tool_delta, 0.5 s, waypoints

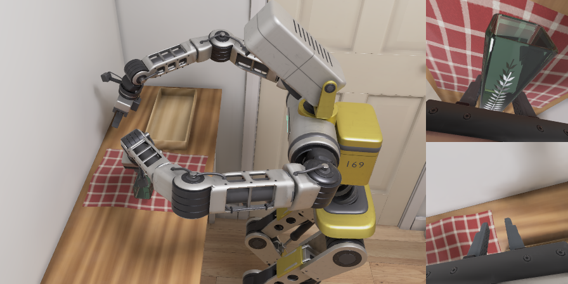R -315 841 1114, -42 91 4, 10 0 99, 30. L -195 905 936, 5 91 42, -99 0 10, 50. Base. Camera 952, 0 64 77, 100 0 0

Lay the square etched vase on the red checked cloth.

R500500500 L496506532500494500490
